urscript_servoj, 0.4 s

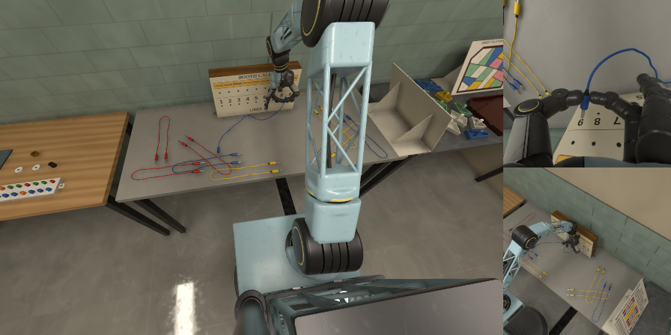R joints 4 37 3 89 -17 59 -61, 776 -94 153, -7 -23 -97, 35 91 -24, 7, tips 0 -18 157, 30 95 176, 0 13 159, -30 95 176. Torso joints 494. Base. Camera 8 193 781, 52 -8 -85, -14 -99 0
servoj([0.0728, 0.6475, 0.0450, 1.5479, -0.3028, 1.0280, -1.0709])
rq_move(243)
set_thumb([0.000, -0.018, 0.157])
set_index([0.030, 0.095, 0.176])
set_middle([0.000, 0.013, 0.159])
set_ring([-0.030, 0.095, 0.176])
set_torso([0.494])
set_base([0.000, 0.000, 0.0000])

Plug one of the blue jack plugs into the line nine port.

servoj([0.1580, 0.7114, 0.0783, 1.6077, -0.4914, 0.8076, -1.4339])
rq_move(255)
set_thumb([0.000, -0.007, 0.151])
set_middle([0.000, -0.005, 0.149])
set_ring([-0.030, 0.096, 0.176])
